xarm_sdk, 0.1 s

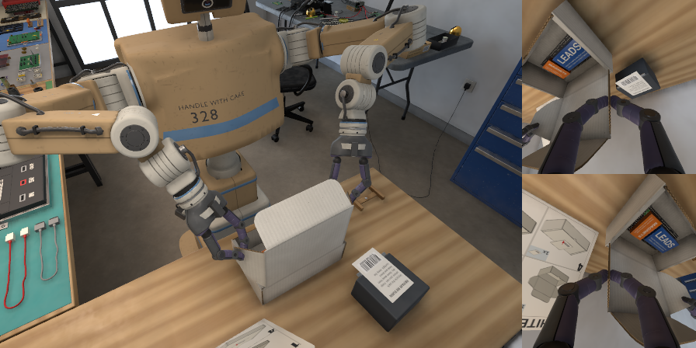R 465 -140 191, 47 32 -82, -56 83 0, 0, tips 0 -7 145, 0 6 146. L 461 142 191, 47 -32 -82, 56 83 0, 0, tips 0 7 145, 0 -5 146. Base. Camera 774 -245 717, -64 33 -69, 48 88 -3
right.set_servo_cartesian([465.0, -140.2, 190.7, 180.0, 35.0, -145.9])
right.set_gripper_position(0)
right.move_thumb(0.0, -6.6, 145.0)
right.move_index(0.0, 5.8, 145.7)
left.set_servo_cartesian([461.1, 141.6, 190.6, -179.8, 34.7, 146.0])
left.set_gripper_position(0)
left.move_thumb(0.0, 7.1, 144.9)
left.move_index(0.0, -5.2, 145.6)
base.move(0.0, 0.0, 0.0)

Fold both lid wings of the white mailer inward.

right.set_servo_cartesian([458.2, -121.8, 191.2, 180.0, 34.9, -161.4])
right.set_gripper_position(3)
right.move_thumb(0.0, 22.3, 124.9)
right.move_index(0.0, -35.5, 112.5)
left.set_servo_cartesian([454.8, 122.5, 191.0, -179.7, 34.6, 162.0])
left.move_thumb(0.0, -22.1, 124.7)
left.move_index(0.0, 36.5, 112.8)
base.move(-0.1, 0.0, 0.0)
